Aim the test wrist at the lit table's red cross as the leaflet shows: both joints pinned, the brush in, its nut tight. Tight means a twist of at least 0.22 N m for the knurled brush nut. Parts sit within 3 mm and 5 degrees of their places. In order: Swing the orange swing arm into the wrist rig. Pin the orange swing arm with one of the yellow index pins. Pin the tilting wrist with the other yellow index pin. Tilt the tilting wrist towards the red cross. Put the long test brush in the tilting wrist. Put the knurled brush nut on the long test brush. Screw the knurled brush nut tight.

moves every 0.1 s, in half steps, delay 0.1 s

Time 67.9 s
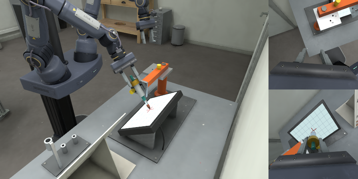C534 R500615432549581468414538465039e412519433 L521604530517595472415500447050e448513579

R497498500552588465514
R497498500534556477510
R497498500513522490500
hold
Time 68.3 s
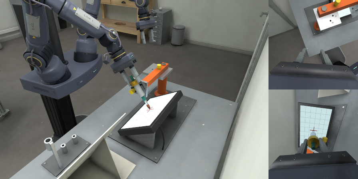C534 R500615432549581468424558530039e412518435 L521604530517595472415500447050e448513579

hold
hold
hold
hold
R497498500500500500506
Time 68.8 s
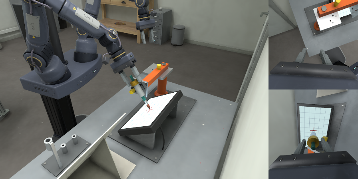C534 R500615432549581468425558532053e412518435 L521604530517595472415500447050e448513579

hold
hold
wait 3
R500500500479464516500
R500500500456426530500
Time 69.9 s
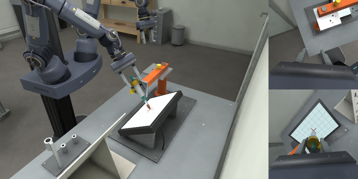C534 R500615432549581468416534457049e412518434 L521604530517595472415500447050e448513579

R497500500443406537500
R500500500445408538500e501506484
R499498501445408538500
R497498500445410535500
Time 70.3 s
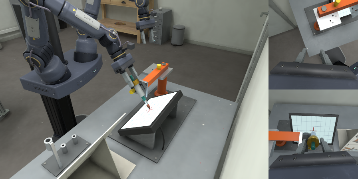C534 R500615432549581468461488409049e412519432 L521603530517595472415500447050e448513579

R497500500443406537500
R497500500445408535500
R500498500446410537500
R497498500443406537500
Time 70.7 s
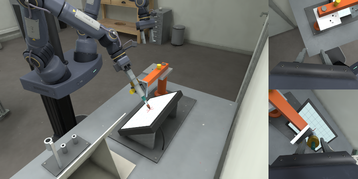C534 R500615432549581468530450419049e412520430 L521604530517595472415500447050e448513579

R497498500443408537500
R497500500443406537500
R500500500443406537500
R500500500446408537500
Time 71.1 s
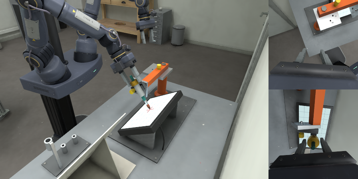C534 R500615432549581468580444480049e412521429 L521604530517595472415500447050e448513579

R499498501445408535500e501506487
R497498500445408535500
R496500499443408537500
R497498500443408537500
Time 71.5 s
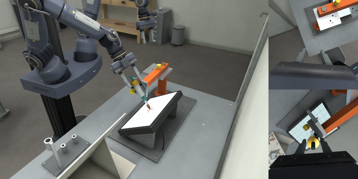C534 R500615432549581468580473553049e412521427 L521603530517595472415500447050e448513579

R499498501443406537500
R499498501443406537500
R499498499443406537500
R499498499446408537500
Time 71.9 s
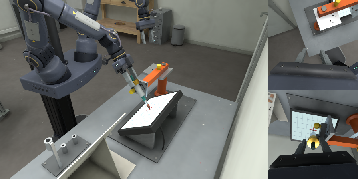C534 R500615432549581468528520594049e412522426 L521604530517595472415500447050e448513579

R497498500446410537500
R499500501449414534500
R499500501467444521500
R497498500487478507500
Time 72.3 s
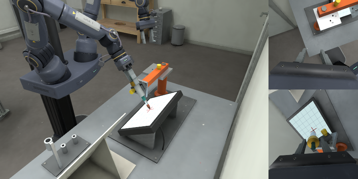C534 R500615432549581468463552577049e412522425 L521604530517595472415500447050e448513579

R497498500
R497498500500500500481
hold
hold
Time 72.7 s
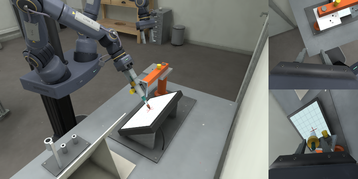C534 R500615432549581468460553574049e412522425 L521604530517595472415500447050e448513579

hold
hold
hold
hold
hold
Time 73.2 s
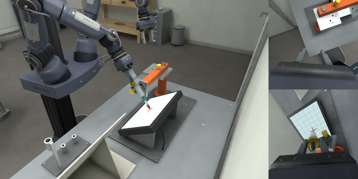C534 R500615432549581468460553574039e412522425 L521604530517595472415500447050e448513579

R497498500503506497500
R499500501521538484500e501504496
R499500501543570472500
R500500500552588465500
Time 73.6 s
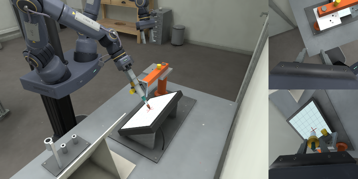C534 R500615432549581468477547585039e412523425 L521604530517595472415500447050e448513579

R499498499555592465500
R499498499557594463500
R497498500557594463500
R497498500555592465500
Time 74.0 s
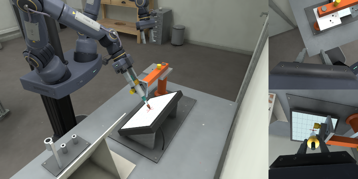C534 R500615432549581468545507589039e412522426 L521604530517595472415500447050e448513579

R497498500555592465500
R497498500555594465500
R497498500554592463500
R497498500554592463500e503500500
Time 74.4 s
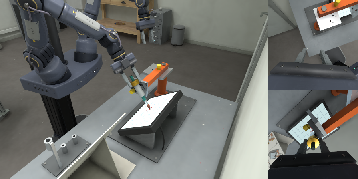C534 R500615432549581469585463538039e412521427 L521604530517595472415500447050e448513579

R497498500555592465500
R497498500557594463500
R497500500557594463500
R497500500555592465500
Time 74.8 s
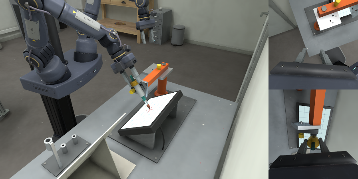C534 R500615432549581468572442463039e412521428 L521604530517595472415500447050e448513579

R497500500557594463500
R497500500555592465500
R497500500555592465500
R497500500555592465500
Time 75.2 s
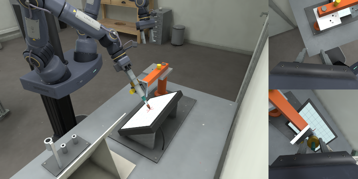C534 R500615432549581468514457411039e413520430 L521604530517595472415500447050e448513579

R497500500555590465500
R497500500555592465500
R497500500557592463500e501500501
R497500500554590463500
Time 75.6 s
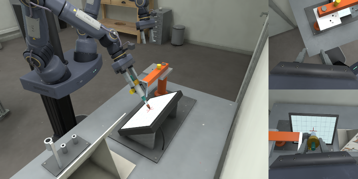C534 R500615432549581468447498415039e413519432 L521604530517595472415500447050e448513579

R497500500555592462500
R497500500557594463500
R497500500557594463500
R497500500555592465500
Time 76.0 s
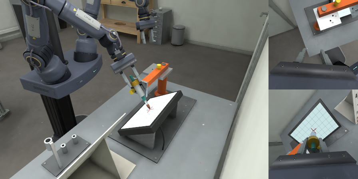C534 R500615431549581468413542473039e413519433 L521604530517595472415500447050e448513579

R497500500551584466514
R497500500534556477510
R497498500513522493500
hold
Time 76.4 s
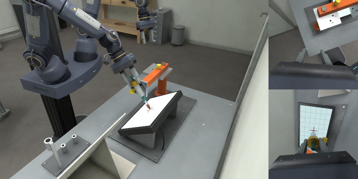C534 R500615432549581468423558529039e413518435 L521604530517595472415500447050e448513579

R500498500500500500500
hold
hold
hold
R497500500477464514500
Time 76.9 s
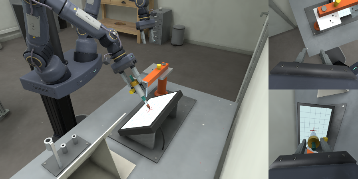C534 R500615431549581468424557529049e413518435 L521604530517595472415500447050e448513579

R497500500456428530500
R497500500448410535500
R497498500448410535500
R497498500445408535500e499506484
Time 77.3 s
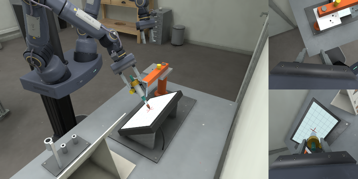C534 R500616431549581468413542473049e413518434 L521604530517595472415500447050e448513579

R497498500445408535500
R497500500443408537500
R499498501443408537500
R499498501446410537500
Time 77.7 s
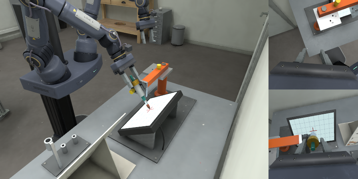C534 R500616431549581468446499416049e413519431 L521603530517595472415500447050e448513579

R499498501446408537500
R497500500445408535500
R497498500445410535500
R497498500443408537500
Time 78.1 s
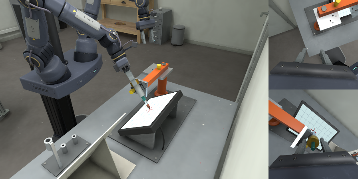C534 R500616432549581468512457410049e413520430 L521604530517595472415500447050e448513579

R497498500445410535500
R497500500445410535500
R497498500445410535500
R499498501445408538500e501508487
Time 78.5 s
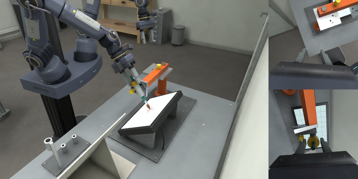C534 R500615432549581468571441460049e413520429 L521604530517595472415500447050e448513579

R497498500446408537500
R499498499445408535500
R497498500445410535500
R499498501445410535500
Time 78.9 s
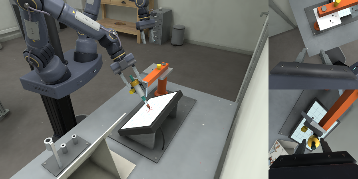C534 R500615431549581468585462536049e412521427 L521603530517595472415500447050e448513579

R499498501446410534500
R497498500445408535500
R497500500445410535500
R499500501445410535500
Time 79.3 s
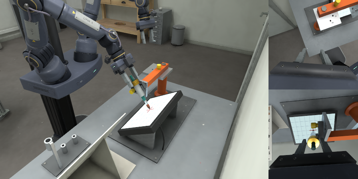C534 R500615432549581468547506588049e412522427 L521603530517595472415500447050e448513579

R499498501446410537500
R497498500446410537500
R497498500449414534500
R497498500465444521500
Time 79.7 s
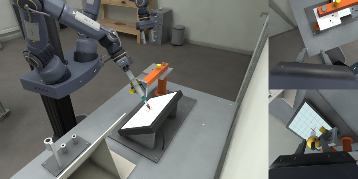C534 R500615432549581468481546587049e412522426 L521604530517595472415500447050e448513579

R497498500486478508500
hold
R499498499500500500481
hold
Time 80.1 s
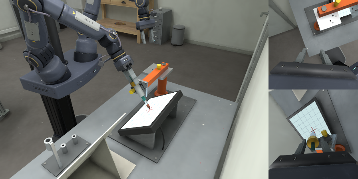C534 R500615432549581468464553577049e412522426 L521604530517595472415500447050e448513579

hold
hold
hold
R499500501
R499500501504506496500
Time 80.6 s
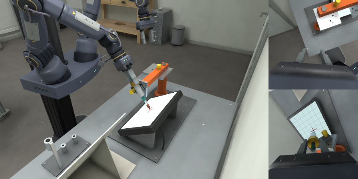C534 R500615432549581468464553577040e412522426 L521604530517595472415500447050e448513579

R499500501523538486500
R499500501543570472500e503502497
R499500501552588465500
R499500501555592462500
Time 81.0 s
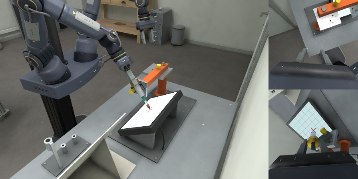C534 R500615432549581468489543590040e412522426 L521603530517595472415500447050e448513579

R499500501557592463500
R497498500557592463500
R497498500557592463500
R499498499554590463500
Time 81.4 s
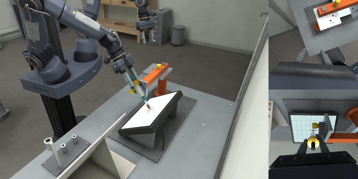C534 R500615432549581468555500583040e413522427 L521604530517595472415500447050e448513579

R499498499555590462500
R497498500555590462500
R497498500554590463500
R496498499555590465500e500502500
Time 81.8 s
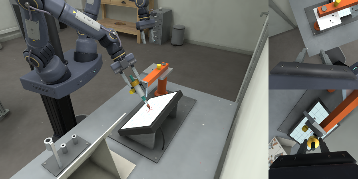C534 R500615432549581468587457526040e413521428 L521604530517595472415500447050e448513579

R496500499557592463500
R497500497557592463500
R496500499554590463500
R496500499555592465500
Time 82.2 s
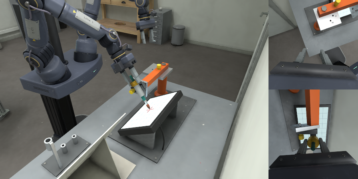C534 R500615432549581468566441453040e412521429 L521603530517595472415500447050e448513579

R496500499555590465500
R497500497555592465500
R497500497557592463500
R496500499557592463500e503500500
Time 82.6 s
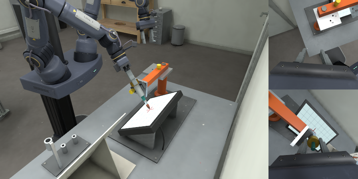C534 R500615432549581468504461408040e413520431 L521604530517595472415500447050e448513579

R496500499555590465500
R497500500557590463500
R499500499558592462500
R499500499557592463500
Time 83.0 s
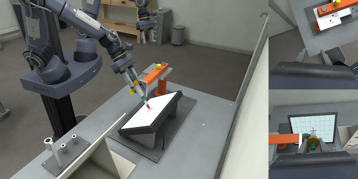C534 R500615432549581468440504420039e413519431 L521604530517595472415500447050e448513579

R497500500555592465500
R497500500555592462500
R499500501555592462500
R499500501554588463500
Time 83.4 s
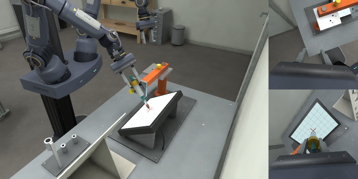C534 R500615431549581467413545480040e413519433 L521604530517595472415500447050e448513579

R500498500535558476500
hold
hold
R500498500501500499500
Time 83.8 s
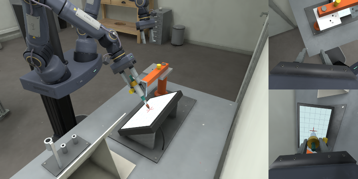C534 R500616432549581467423557529040e413518434 L521604530517595472415500447050e448513579

hold
hold
hold
R503498500500500500514
R503498500500500500512
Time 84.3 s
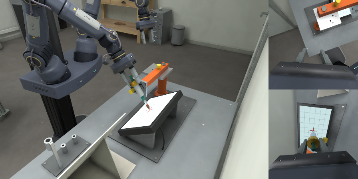C534 R500616431549581468423558529040e413518434 L521603530517595472415500447050e448513579

hold
hold
R494496503
R484480507
